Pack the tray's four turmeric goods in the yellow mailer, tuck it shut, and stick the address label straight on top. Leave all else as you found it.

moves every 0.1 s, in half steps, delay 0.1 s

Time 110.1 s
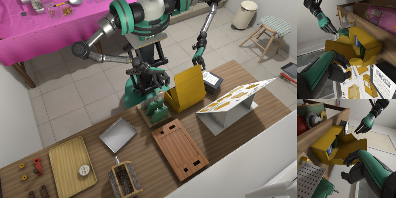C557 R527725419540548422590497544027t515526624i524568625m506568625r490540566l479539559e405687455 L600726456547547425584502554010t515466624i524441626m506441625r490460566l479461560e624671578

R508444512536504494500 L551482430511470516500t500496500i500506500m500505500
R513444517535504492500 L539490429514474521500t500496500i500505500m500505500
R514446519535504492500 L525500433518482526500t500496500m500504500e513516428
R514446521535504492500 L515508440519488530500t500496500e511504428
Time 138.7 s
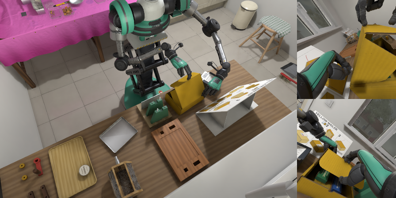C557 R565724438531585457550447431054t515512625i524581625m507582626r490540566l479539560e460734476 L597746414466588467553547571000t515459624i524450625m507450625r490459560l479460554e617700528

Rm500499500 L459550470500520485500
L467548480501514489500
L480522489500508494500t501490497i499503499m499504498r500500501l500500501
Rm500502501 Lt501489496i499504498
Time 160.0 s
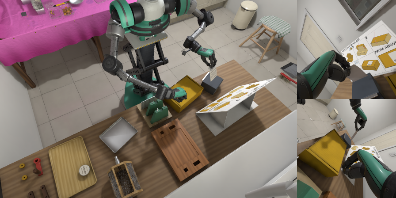C557 R554736400533594489572482567000t515541624i523550625m507550625r490541561l479540555e453696431 L609719455552573457443568546000t515460623i523450624m506448624r490457556l478459551e615707562

L415496447496508495500e459550426
L408506445495510497500e453550426
L408508445495510497500e449542429
L408508446496510495500e448534431
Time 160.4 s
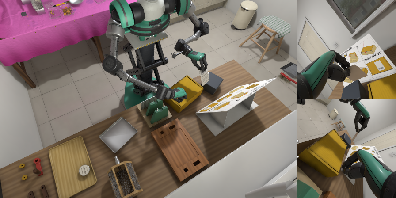C557 R554737400533594489572482567000t515541624i523550625m507550625r490541561l479540555e454696431 L591718443552570451449571548000t515460623i523450624m506448624r490457556l478459551e607717547

L408508446496510495500e445526434
L409512448495510497500e444524439
L414514451496508499500e445518443
L431514461498506499500
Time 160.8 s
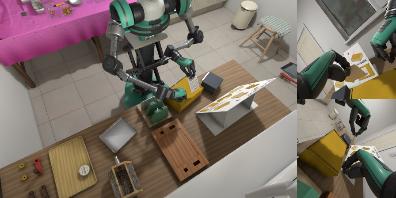C557 R554737400533594489572482567000t515541624i523550625m507550625r490541561l479540555e454696431 L571720431551567446454574549000t515460623i523450624m506448624r490457556l478459551e595723532

L451510474
L476506488
hold
L500500500
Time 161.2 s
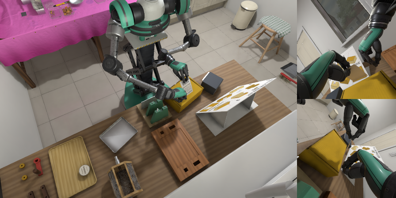C557 R554737400533594489572482567000t515541624i523550625m507550625r490541561l479540555e454696431 L562722426550566445456575549000t515460623i523450624m506448624r490457556l478459551e587725525

hold
L500502500t500491497i499505499m500503499
L498508501499496504500
L499518502498492507500
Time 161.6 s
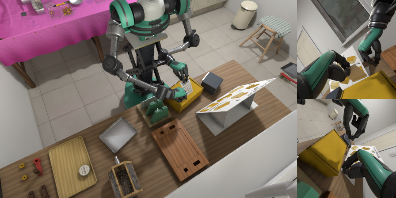C557 R554737400533594489572482567000t515541624i523550625m507550625r490541561l479540555e454696431 L562722426550567445455575549000t514460623i524450625m506448624r490457556l478459551e587725525

L499526502497492505500
L499530502497496503500
L493532506
R502500501 L489534513498498499500
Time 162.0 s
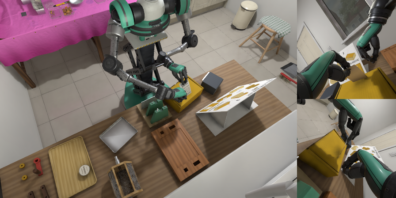C557 R554737400533594489572482567000t515541624i523550625m507550625r490541561l479540555e454696431 L561728427550567445450574546000t514461623i524450625m506448625r490457556l478459551e584727525

R509504510 L484536519t501488496m500505498e496506509
R518508520 L483536519498500499500
R526510528 L484536519497500497500
R531512529 L486536518497500497500i498505498
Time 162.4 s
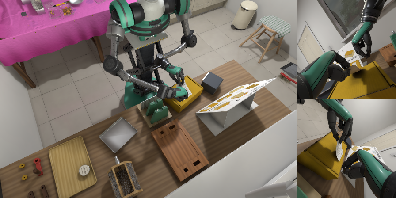C557 R557738403533594489572482567000t515541624i523550625m507550625r490541561l479540555e454696432 L558736430551565444451575544000t514461623i524451625m507448625r490457556l478459551e583729528

R531514531 L488532516498500499500
R532514533 L491526511498500499500
R530512533498500499500 L493514506
R531512531
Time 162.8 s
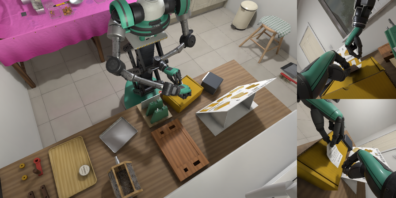C557 R564741410533594489572482567000t515541624i523550625m507550625r490541561l479540555e458699432 L556742433552563443453577543000t514461623i523451625m507448625r490457556l478459551e581730530

R526510526
R522510521
R512506513
R504502505
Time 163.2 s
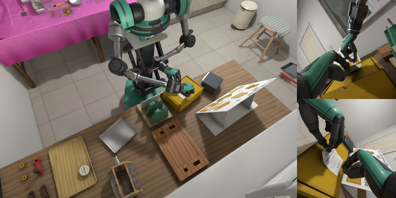C557 R569743415534593488572482567000t515541624i523550625m507550625r490541561l479540555e461700433 L556742433552563443453577543000t514460623i523450625m507448625r490457556l478459551e581730531

hold
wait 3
R498498501
hold
hold
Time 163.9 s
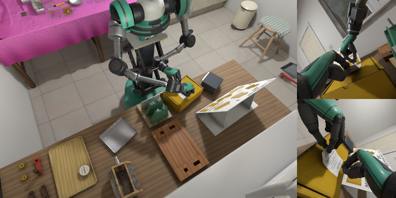C557 R569743415534593488572482567000t515541624i523550625m507550625r490541561l479540555e461701434 L556742433552563443453577543000t514460623i523450625m507448625r490457556l478459551e581730530

R500498500
hold
R501500502
R496504507
R492508515502500499500e485500500
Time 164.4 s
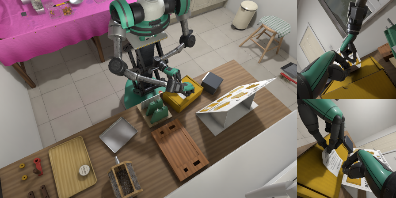C557 R569743415534593488572482567000t515541624i523550625m507550625r490541561l479540555e461701434 L556742433552563443453577543000t514460623i523450625m507448625r490457556l478459551e581730530

R492514515
R493516512
R496518507
R498514501
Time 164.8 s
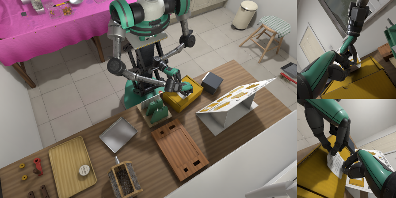C557 R568746418534593489572482567000t515541624i523550625m507550625r490541561l479540555e458701434 L556742433552563443453577543000t514460623i523450625m507448625r490457556l478459551e581730530

hold
R499510498t501509497i499496499m499496498
Rt502514495i498494498m499494497r499501498l500500498
Rr500500497 Lt502489496
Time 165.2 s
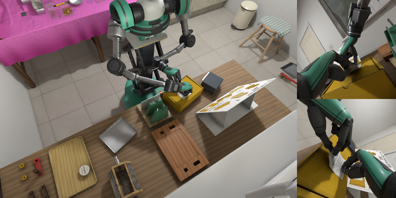C557 R568747418535593489572481567000t515541624i523550625m506550625r490541561l479540555e458702434 L556742433552563443453577542000t514460623i523450625m507448625r490457556l478459551e581730530

Ri499494497r500500497l500501498
R499506498r500501497l500501498
Rl500501498 Lt502492498i499504499m499504499
Lt500497499i500501499m500501499
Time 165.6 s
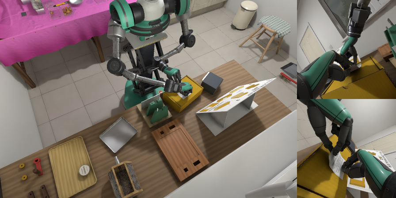C557 R568746418535593489572481567000t515543624i524549625m506549625r490541558l478541553e458702434 L556742433552563443453577542000t514460623i523450625m507448625r490457556l478459551e581730530

R498506499r500501499 Lt500501500i500499500m500499500
Lt500501500i500498500m500498500
Rt501504498i499498499m500498499r500501498l500501498 Lt500502500i500498500m500498500
Rt500502499i499499499m500499499r499500500l501500500 Lt500503500i500497500m500497500
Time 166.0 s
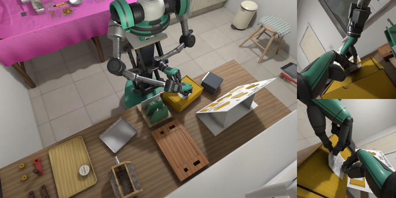C557 R568747418534593489572481567000t515543624i524549625m506549625r490543556l478542551e458702434 L556742433552563443453577543000t514462623i523449625m506447625r490457556l478459551e581730530

Ri499499499r500499502l501499502 Lt500507500i500492500m500493500r500501501l500501501
Ri499498500r500499504l501498503 Lt501510500i500489500m500491500r500501502l500501504
Rt501508497i499496499m500496498r500499503l500499503 Lt501511500r500502506l500501503
R500504500t502513495i498494498m499494497r500500501l500500501 Lt502509501r500501504l501501506
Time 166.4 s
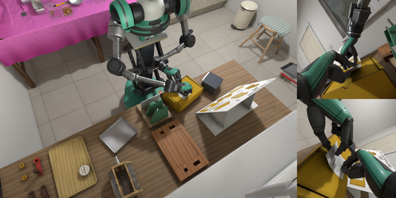C557 R568747418534593489572481567000t515542624i524550625m506550625r490542558l479541552e458702434 L556742433552563443453577543012t514468623i523442625m506441625r490458557l478460552e581730530

R500504500r500501498l500501499 Lt502506501r500502506
L495498504r500501505l501501504
Rr500501498l500501498 L492500508l500500502
L487500514t502500500
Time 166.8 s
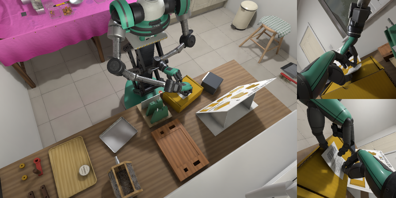C557 R568747418534593489572482567000t515543623i523549625m505549624r490543558l478541552e458702434 L556742433552563443453577542024t515476624i523437625m506437625r490460564l479461558e581730531

Rr500500499 L484498517t501499500r500500501
L481498520
Rt501504499i500498499m501498499r499501498l500501498 L481498522t499497500
Rt501502500i500499500m501499500r499500500l501500500 L484500519t499495500
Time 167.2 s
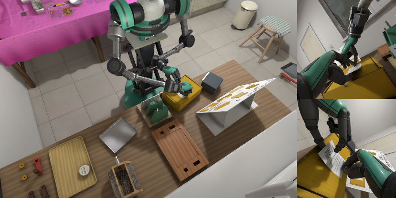C557 R568747418534593489572481567000t515543623i523549625m505549624r490543556l478542551e458702434 L553742437552563443453577542024t516476624i523437625m506437625r490460566l478461559e580731532

Rt501501500r500499502l501499502 L487500514t499495500
Rt500502499m500499500r500499503l501498503 L494500508
Rt501505498i499496499m499496499r500499503l501499503
Rt501507498i499497499m500497498 L500500500
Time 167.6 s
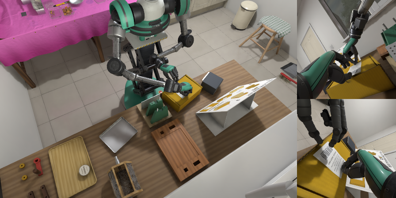C557 R568747418534593489572481567000t515541624i524549625m506550625r490542558l479541552e458702434 L550742440552563443453577543019t515471624i523437625m506437625r490460566l478461559e579732533

Rt501508498m500496498 L500500500
Rt501509497i499497498 L499500502
L491506513502502501500e503498503
Rr500500501l500499501 L482514526504502501500e501500510
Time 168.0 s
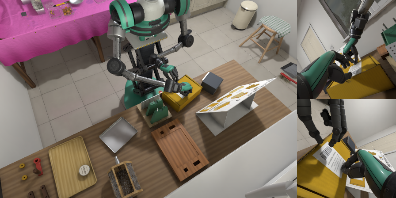C557 R567747418534593489572482567000t515542624i523549625m506549625r490542560l479541554e458702434 L550742440552563443453577543018t515470624i523437625m506437625r490460566l478461559e579732533

Rt502509497m499496498 L477518537506504500500e497504518
Rt502510496i499497498m499495497r500499501 L474524540507504502500e488512532
Rt502512496 L480534533507504502500e482514540
Rt502513495i498496498m500494497 L487544520507504502500e486510533
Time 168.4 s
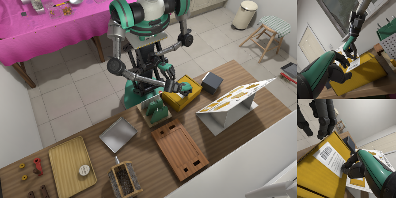C557 R567747418534593489572482567000t514542624i523547625m506549625r490541561l478540555e458702434 L545746447550566444453575547018t515470624i523437625m506437625r490460566l478461559e578733537

Rt503515494i498495497m500494496 L496546507506504500500
Rt502513495i499496498m500495497r500501498l501501498 L503540497506504500500
Rt501505498i501500500m499499499r500501497 L511528489
R501504502t501502499i501502500m499500500 L516516483
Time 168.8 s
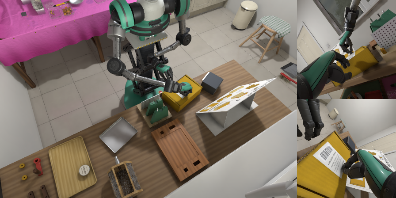C557 R567747418534593489572482567000t514542624i523547624m507549624r490541560l478540555e458702434 L543755450548569446454572552018t515470624i523437625m506437625r490460566l478461559e576734542

R492504510t500501499i501503500m499500500r500500499 L516508481
R481504520t501508497i499499499m500497498r500500501l500500501 L514504484
R470504533t502511496i499495498m500494498r500500502
R464504541t502506498i500498499m500496499l500500502 L503502497m500498501
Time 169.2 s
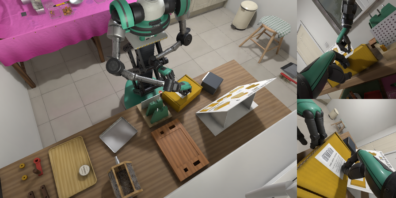C557 R566747420534593489572482567000t514541623i523547625m506550625r490542559l479541553e456702435 L546758446548569446454572552018t515470624i523437625m506438624r490460566l478461559e577734541

R460504544t502507499i499500500m500497499r500499502l500499502
R460504544t502509498i499500500m500497498 Lm500498501
R468506540t503510497i499499499 Lm500499501
R474504532t502509497i499498499
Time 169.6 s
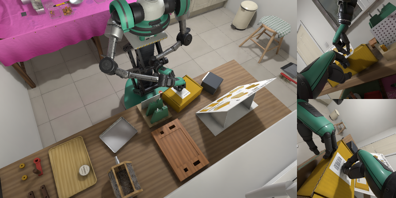C557 R558747429534593489572482567000t513542624i523547625m506549625r490541561l478540555e445703437 L547758446548569446454572552019t515470624i523437625m506437625r490460566l478461559e577734541

R484492519
R499480502t503510497m499495498
R530472479t503512495i499497498m499494497e529488484
R558476463t503513495i499496498
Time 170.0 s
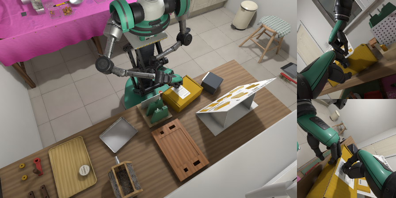C557 R554745433534593489572482567000t514542624i523547625m506550625r490541561l478539556e441702437 L547758446548570446454572552019t515470624i523437625m506436626r490460566l478461559e577734541

R578488452 Lm500501500
R581502449t503516493i498495497m500492495r500501499l501501499
R564514460
R539520475t503514495i499496498m499493497r500501497l501501498
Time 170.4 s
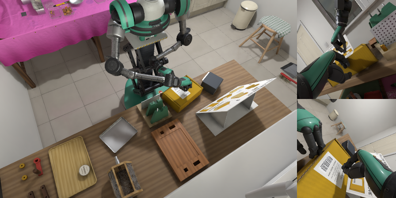C557 R569743424534593490572482567000t514542624i523547624m506549625r490541561l478540555e458701434 L547758446548570446454572552018t515470624i523437625m506437626r490460566l478461559e577734541

R515518487t502506498i501500500m498498499l500501498 Lm500500499
R501514498t502502499i502503501m498500500r500501497l500500498
R489508511t501501499m499501500r500500499l500500499
R478504525t501502499r500500501l500500501 Lm500499500
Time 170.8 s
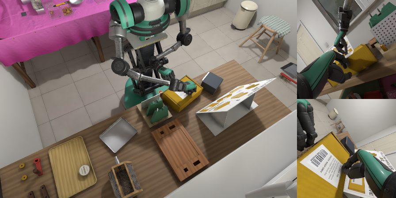C557 R574747420534593489572482567000t514541624i523547625m506550625r490542558l479541553e464702435 L547758446548570446454572552018t515470624i523437625m506437625r490460566l478461559e577734541

R467504538t502508497i500499499m500497498r500499502l500500502
R459506547t504522490i498492496m499490494 Lm500499501
R454506552t505526488i497491495m499488493l501500500e441498504
R454506552t505526487i497491495m500488493r500501499
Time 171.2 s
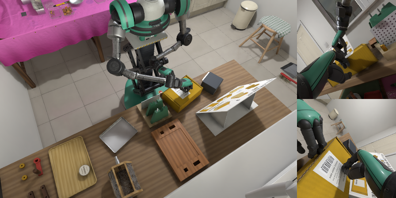C557 R568747427534593489572482567000t513542623i523546624m505549624r490541560l478541554e456704435 L547758446548570446454572552018t515470624i523437625m506437625r490460566l478461559e577734541

R459504547t505525487m500488493l500500498
R467502538t504525488r499501498
R481494522501500502500t503526487m497486492
R494480502t503527486i494490495m496486491l500501499
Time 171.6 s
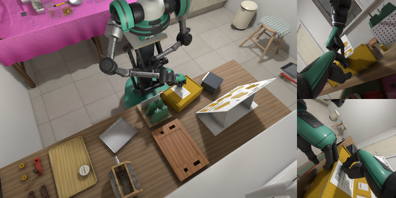C557 R560747437534593489572482567000t516546622i525545624m508550625r490542559l478541553e445703437 L547758446548570446454572552018t515470624i523437625m506437625r490460566l478461559e577734541

R508474462t503526485m497485490r500500499
R517476427t503518490i495493496m499488493r500501498l500501498
R520488401t502510494i497496498m498493496r500501498
R521502397t501502499i499500500m499497499r500501498l500501498
